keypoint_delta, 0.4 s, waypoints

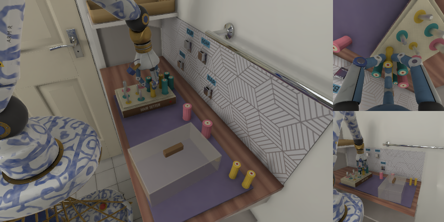R -72 412 633, 10 99 4, -49 1 87, 15, tips 0 -15 146, 13 8 146, -14 8 146. Base. Camera 523, -2 66 75, 100 3 0

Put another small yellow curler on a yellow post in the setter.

R499503500503500494496500506t500495500i504502500m496502500 B500500500
